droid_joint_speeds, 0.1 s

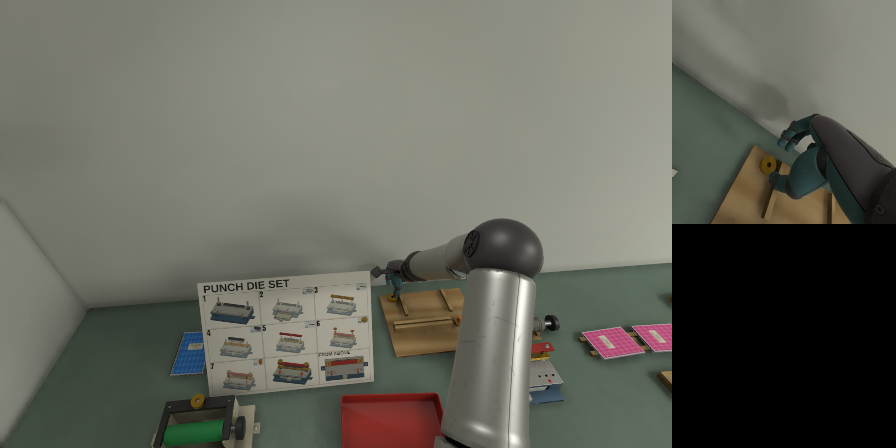R joints 24 60 17 81 -22 5 0, 687 -104 69, 0 0 -100, 100 2 0, 38, tips 15 20 124, 24 73 125, 6 73 125, -10 40 66, -21 39 60. Torso joints 767. Base. Camera 30 144 846, 79 -8 -61, -10 -100 0

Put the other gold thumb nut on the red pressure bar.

[-0.02, 0.08, -0.03, -0.04, -0.01, -0.05, 0.00, 0.60, 0.000, 0.000, 0.000, 0.000, 0.000, 0.000, 0.000, 0.000, 0.000, 0.000, 0.000, 0.000, 0.000, 0.000, 0.000, -0.001, 0.000, 0.000, 0.00]
